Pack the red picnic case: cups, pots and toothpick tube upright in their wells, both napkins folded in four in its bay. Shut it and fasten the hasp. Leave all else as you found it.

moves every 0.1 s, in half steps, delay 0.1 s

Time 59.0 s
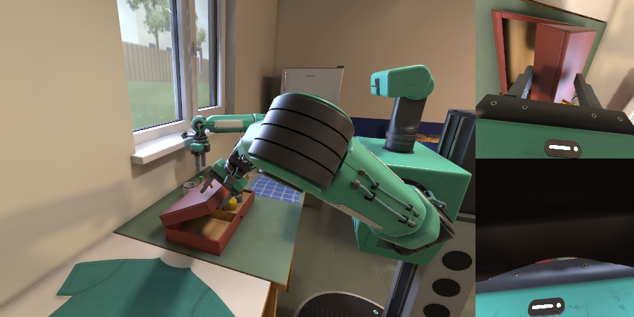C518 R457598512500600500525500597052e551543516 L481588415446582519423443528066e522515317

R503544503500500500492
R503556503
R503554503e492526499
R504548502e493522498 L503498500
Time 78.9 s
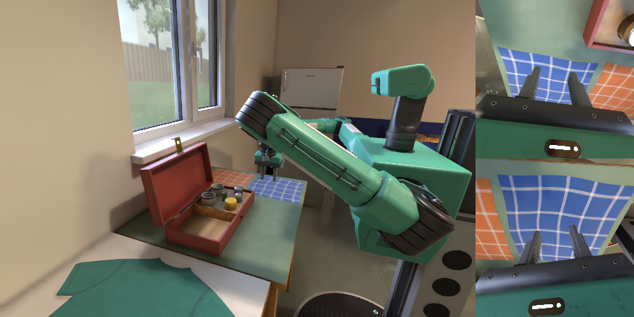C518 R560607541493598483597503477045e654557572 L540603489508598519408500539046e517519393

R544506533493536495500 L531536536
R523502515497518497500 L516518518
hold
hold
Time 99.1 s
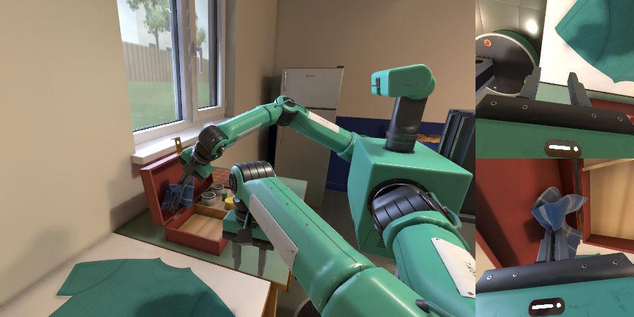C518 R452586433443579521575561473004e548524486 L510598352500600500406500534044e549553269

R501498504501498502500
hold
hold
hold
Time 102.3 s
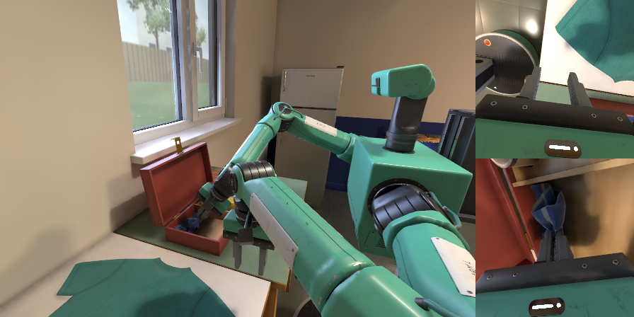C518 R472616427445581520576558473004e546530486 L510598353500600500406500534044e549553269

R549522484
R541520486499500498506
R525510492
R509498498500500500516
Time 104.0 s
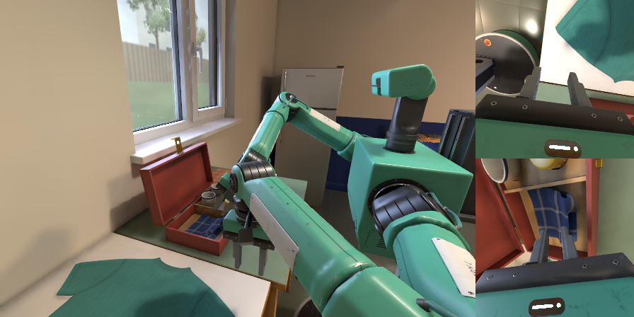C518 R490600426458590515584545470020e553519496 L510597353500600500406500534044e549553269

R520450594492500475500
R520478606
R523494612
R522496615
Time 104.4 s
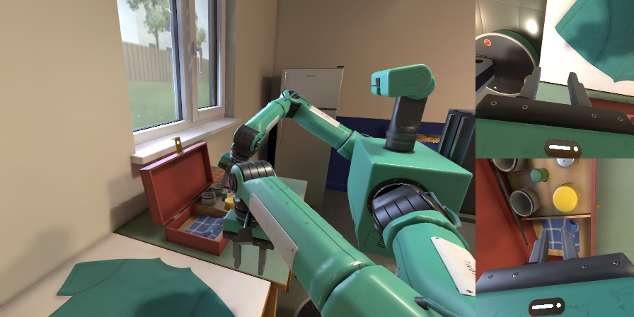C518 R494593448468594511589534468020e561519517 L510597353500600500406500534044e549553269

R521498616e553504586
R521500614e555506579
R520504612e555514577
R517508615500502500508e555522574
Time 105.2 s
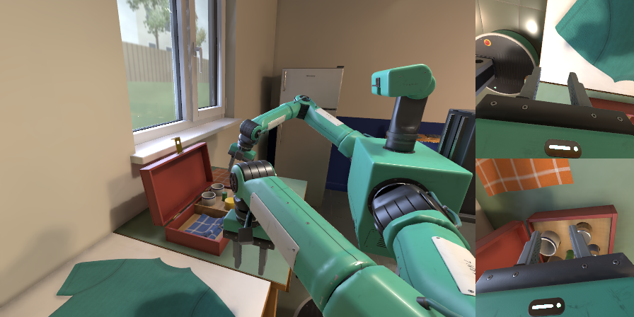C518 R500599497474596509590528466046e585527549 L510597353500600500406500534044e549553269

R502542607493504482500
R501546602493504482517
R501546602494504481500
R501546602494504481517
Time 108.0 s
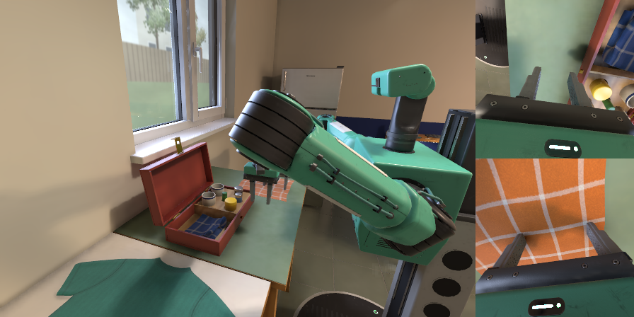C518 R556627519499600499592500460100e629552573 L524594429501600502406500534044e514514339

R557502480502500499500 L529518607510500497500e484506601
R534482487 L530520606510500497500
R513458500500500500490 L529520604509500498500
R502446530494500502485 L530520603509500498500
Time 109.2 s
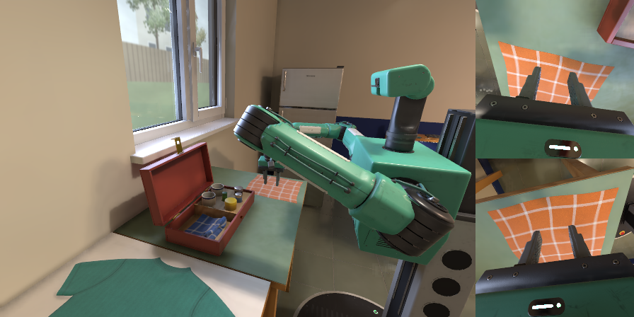C518 R562609547493598480594500466044e657561572 L542608494507598519406501533044e516527398

L501500507
hold
hold
hold
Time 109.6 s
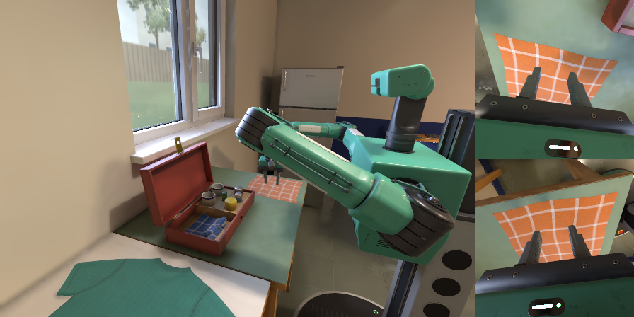C518 R562608548493598480594500466044e657561572 L542608495507598519406500533044e516527399

hold
R500498494 L499498496
R499498493
L500498494
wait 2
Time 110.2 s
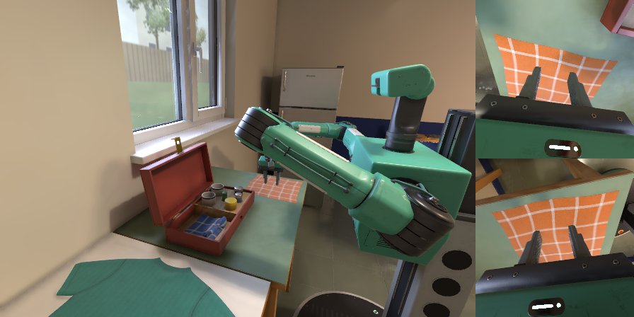C518 R561608548493598480594500466044e657561572 L542608495507598519406500533044e516527398

R503520497500502500500 L500530506500502500500
R504544499503504500500 L498560513500506500500
R504560502 L498568513e498540528
R503560500500502500500 L498556510503504500500e499530520
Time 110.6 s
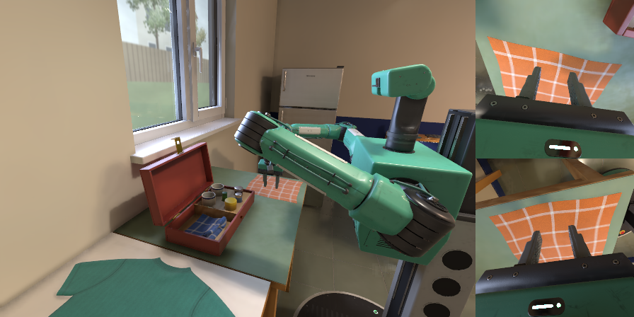C518 R562615548493598481594500465044e658563572 L542617497508598519407501536044e515533402

R503548497500502500500 L501544504
R502532499 L502532499500500500485
R502524499 L500518497500500500500
R502520499500500500485 L500504494500500500484
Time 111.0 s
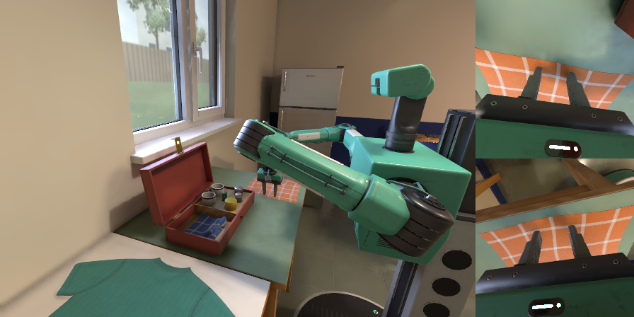C518 R562625548493598481593500464044e657564572 L541625498508598520407500537029e515536404

R500512497
R502506496502500499490 L500504494500500500493
R502506496502500499490 L500504494500500500493
R502506496500500500490 L500504494499500498495
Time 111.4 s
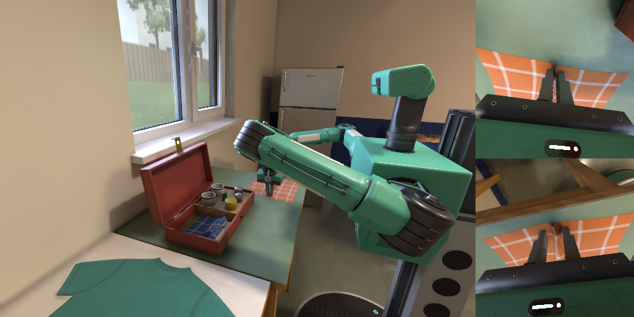C518 R562626548492598482593501464019e657564572 L541625497507598520407499537006e515536404

R500506494499500498490 L500504494
R500506494499500498493 L500504494
R500506494499500498495
hold
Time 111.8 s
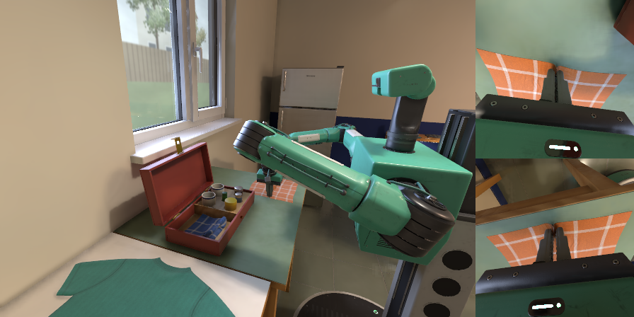C518 R562626547492598481593500464002e657564572 L541625497508598520407500537002e514537403

hold
R506482495500500500500 L503482495
R512458492 L512458492
R532438485 L534438487
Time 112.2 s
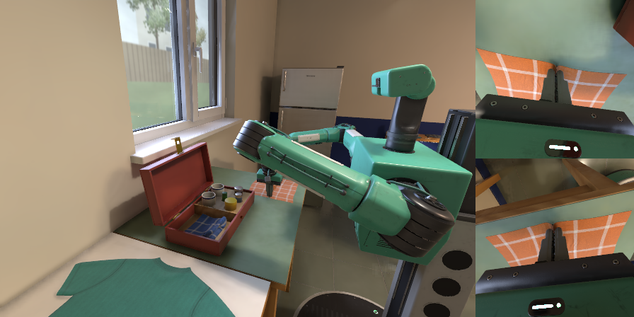C518 R562624547493598481593500464002e658564572 L541623497508598519407501537002e515534402

R556430479 L558432479501498502500
R574428476500498500500 L577430473501496502500
R583426474 L586430471500496500500
R587428470499496498500e558544479 L589432471e534440497
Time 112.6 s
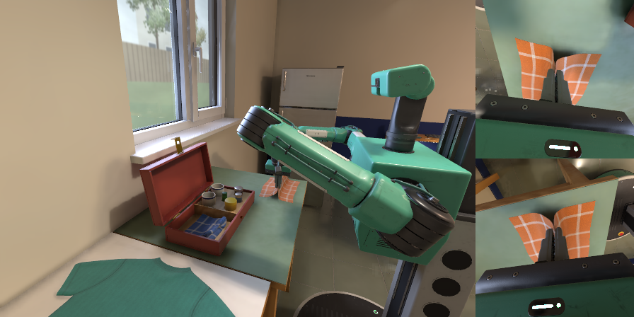C518 R575610543492598481593501464002e671569569 L555609492507598520406499535002e520522400

R592434469 L592436469499498498500
R598448466 L598446466
R602466462 L601462464
R589496466e570544458 L592492466
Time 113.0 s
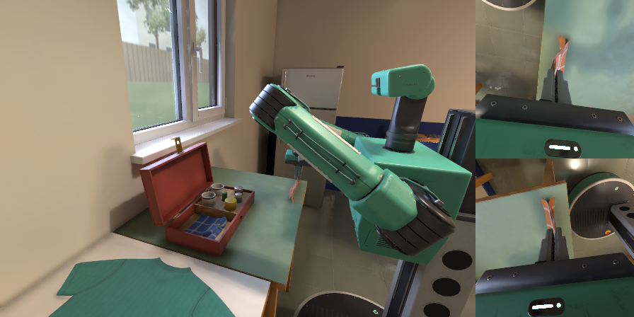C518 R595598536492598481594501466002e684582562 L575596486507598520406500534002e528510400

R566528475e570522456 L573522472
R523554490498498494500e549490474 L531552487499498496500
R481566506497500490500e501466504 L485568505498498491500
R439552521494500481500 L443556520494500484500
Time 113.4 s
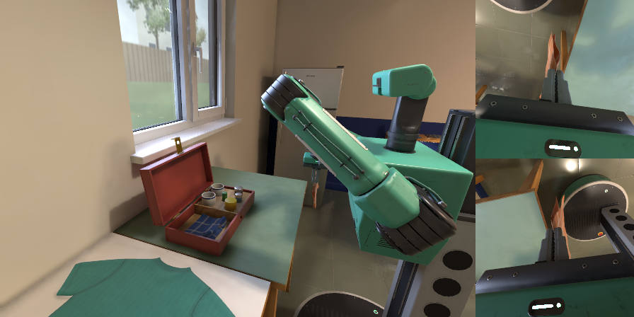C518 R605605533495598480594498466002e693581557 L587603482508598519406502533002e530512405

R414530529492500475500 L414532529492500475500
R404520530491500474500 L404522530492500472500
R406520528491500474500 L407524530491500474500
R414526529492500475500 L414528529491500474500
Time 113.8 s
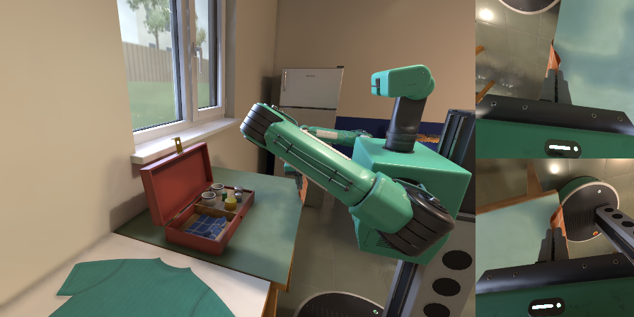C518 R586613539513596474592478467002e667568570 L568611488526596513408521533002e515533401

R418532528490500477500e378456523 L418534528491500474500
R420536527490500477500 L420538527492500475500
R421532525493500477500 L423536527492500475500
R438530519494500481500 L436530521493500480500
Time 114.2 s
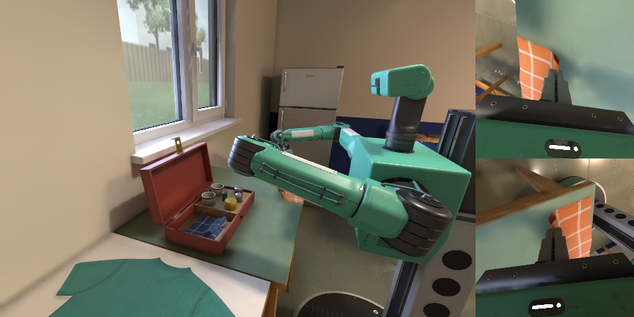C518 R568620546531589467586459469002e639560574 L550619495545589506414541531002e509553402

R456520514495500485509 L456522514495500485510
R480506504 L480506507498500494509
R494496500500500500518 L496496501500500500510
R502490499 L502492499
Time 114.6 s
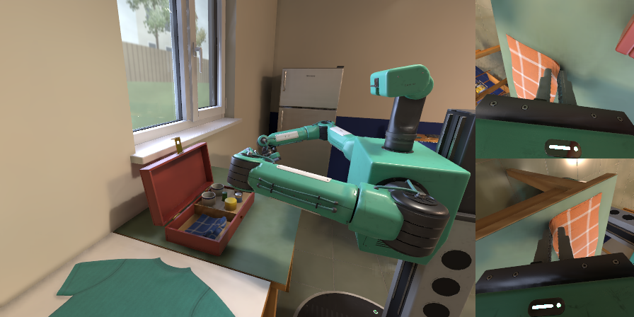C518 R560624549539585464581450471020e630559574 L541623498553584503419550529013e510559404

R500486500 L499488498
R490466506 L486470496e502484499
R484446509500496500512 L475450490500500503506e500468494
R493450492499474508500 L476438463500502516500e494440471
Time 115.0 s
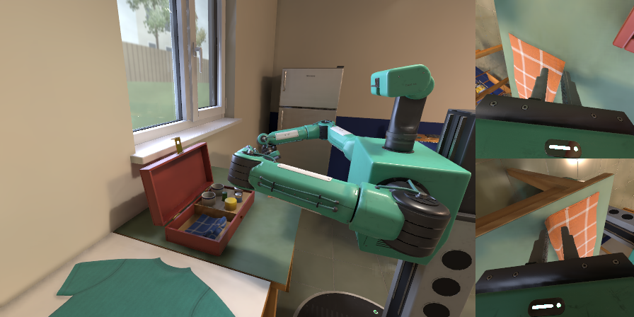C518 R558619550539585464582450471031e628557573 L539618498553585503418550529028e510555403

R506466471499452520512 L480436433499502530506
R518478456500440524500 L484438414500504540500
R519484452498436525512 L487442408498504544507
R519486452498436525500 L487444408498504544500
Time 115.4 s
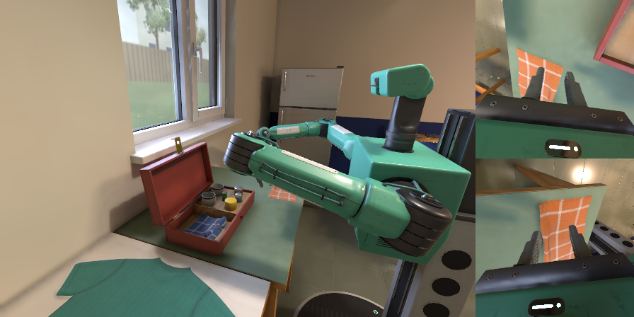C518 R560612544537590478593463503055e631556573 L535605483532595502410529531041e508534389

R518488450498436525512e516494500 L488446413497504542503e525402437
R517488449498436525500e516492500 L490456427497504534500e526420451
R517486449498436525512 L494466447498502525500e521446466
R515486450497436524500 L497482471498502513500e510476484
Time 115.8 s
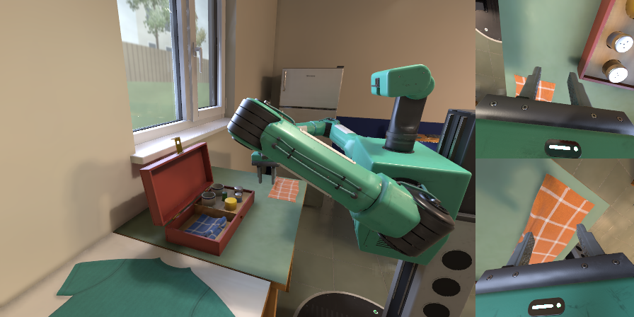C518 R564610533526596493585481549079e635555574 L533595466504600501406503533044e513516377

R515486450497436524512
R514486449498436525500 L500500497500500500500
R514486449500440524506
R512488456499450520500
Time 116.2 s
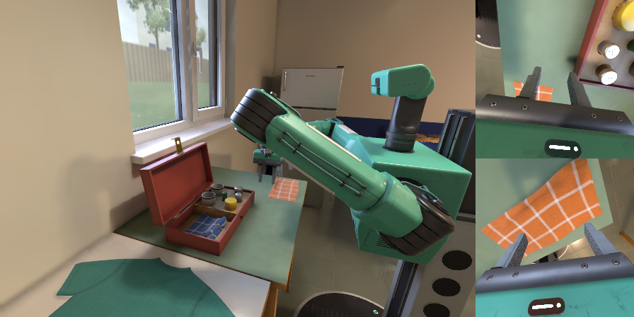C518 R567607523509600500554495584099e639556574 L532594464500600500406500534044e514515376

R510490468498464513500
R506494482500482506500
R502498493500494503500
hold
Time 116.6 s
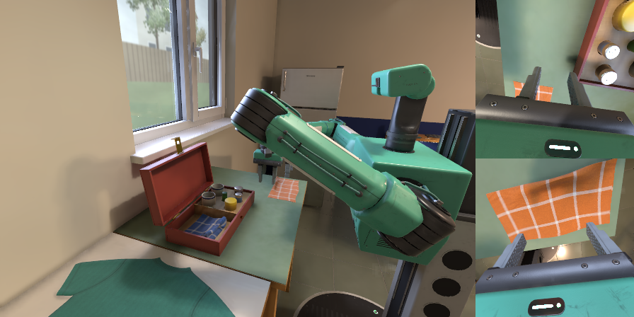C518 R568606517500600501534499594099e641557574 L532594464500600500406500534044e514515376

hold
R497522500499498498500
R493550501
R490568501500496500500e491510502
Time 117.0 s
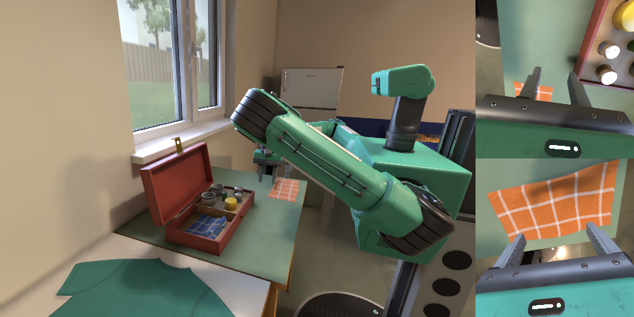C518 R568610517500600500533500595099e640558574 L532594464500600500406500534044e514515376

R490570501500494500500
R493556501
R497538500500498500500
R502528499
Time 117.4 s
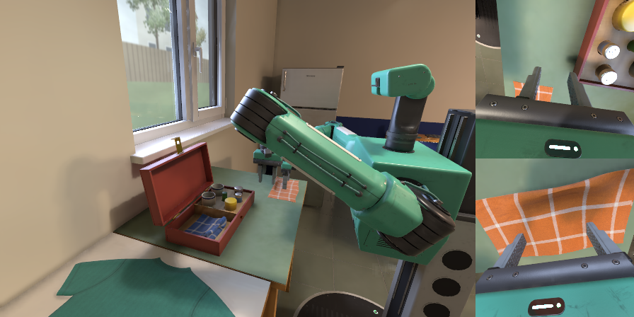C518 R566623518501600500530500595099e638560574 L532594464500600500406500534044e514515376

R503524497501498502483
hold
R504504499502500499490
R504504499502502499490
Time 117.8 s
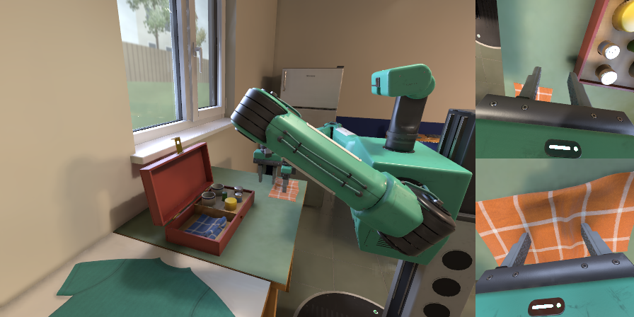C518 R566627518500600500529501596078e638561574 L532594464500600501406500534044e514515376

R504504499502500499490
R504504499502500499490
R504504499502500499490
R506504498502500499490
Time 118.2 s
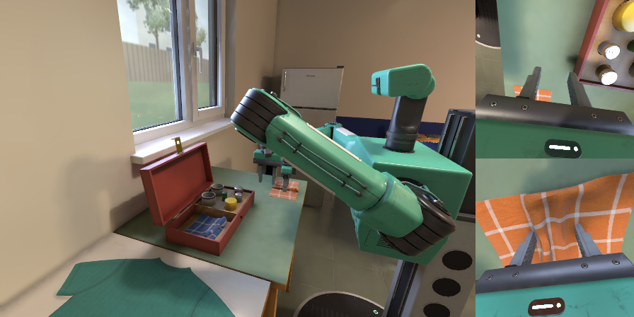C518 R566627517500600500529501596058e639561574 L532594464500600500406500534044e514515376

R506504498502500499490
R506504498502500499490
R504504499502500499490
R504504499502500499490
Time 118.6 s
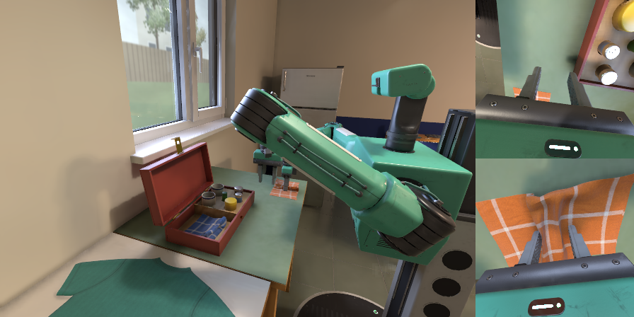C518 R567627517500600500529500596039e639562574 L532594464500600500406500534044e514515376

R504504499502500499490
R503504500500500497490
R503504500500500497490
R502504499500502500490
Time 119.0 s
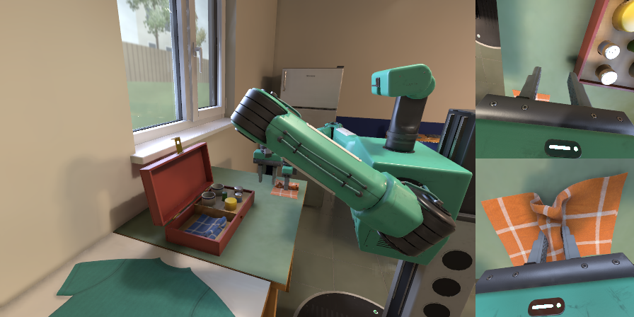C518 R567627517500600499529500596020e639562574 L532594464500600500406500534044e514515376

R502504499500502500490
R503504500502500499492
R502504499502500499495
hold
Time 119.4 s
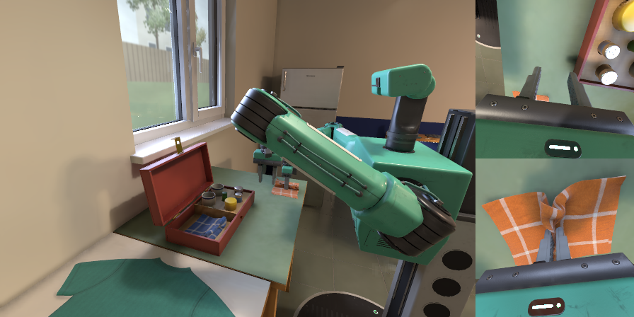C518 R567627517500600500529500596003e639562574 L532594464500600500406500534044e514515376

hold
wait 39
R502502499
R502484499
R502464499
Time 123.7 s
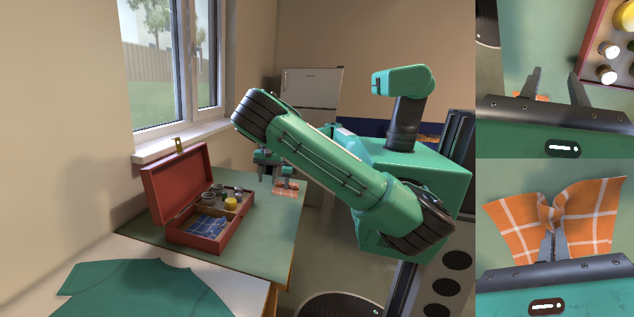C518 R567626517501600500529500596003e639561574 L532594464500600500406500534044e514515376

R500454497
R502458496
R502474499
R502490499
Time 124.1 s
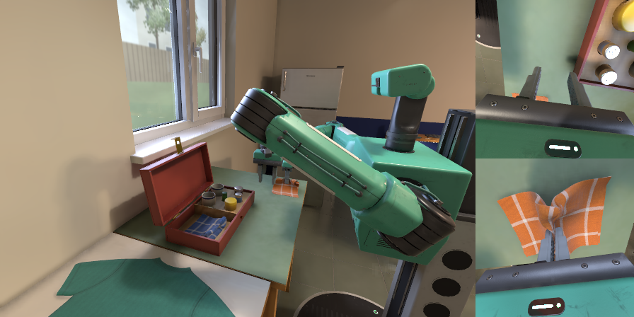C518 R567618517501600500529500596003e640560574 L532594464500600500406500534044e514515376

hold
hold
hold
R496468493e490482498 L488494474
R490434488 L471488448
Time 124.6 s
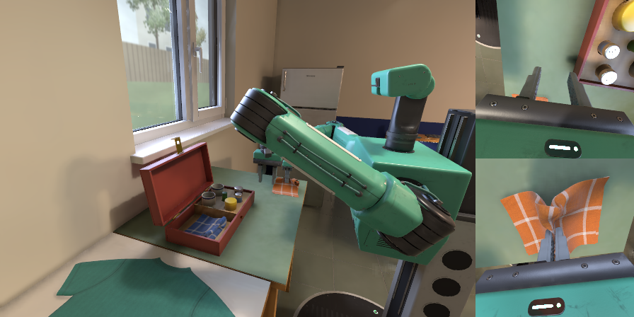C518 R567616517501600500529500596003e639558574 L531593463500600500406500534044e514515374

R486404480 L458482423
R483392477 L452480410
R477390473 L449480407e496502403
R466396466498502501500e444444484 L449480407e502502404
